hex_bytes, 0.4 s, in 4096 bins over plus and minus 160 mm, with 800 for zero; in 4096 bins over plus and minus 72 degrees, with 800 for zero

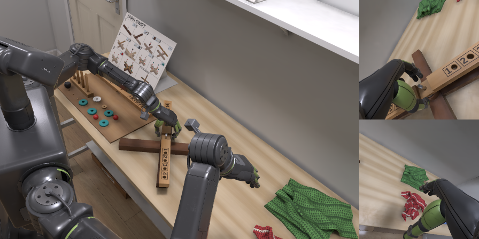R 188 657 480, 0 100 0, 89 0 45, 96, tips 15 -12 123, 21 106 124, 4 106 125, -13 107 122, -28 104 102. L 30 929 914, 0 100 -2, -100 0 3, 47, tips 15 -16 124, 24 -78 125, 7 -78 125, -10 -41 64, -22 -39 57. Base. Camera 1023, 6 67 74, 100 -9 0

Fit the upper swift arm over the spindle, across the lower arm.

7FB80180280080080000080080080080080080080080080080080080080080080061695B60A8047FE7836A68008398018007C58007FF7C28008017FF80F807800815800800800
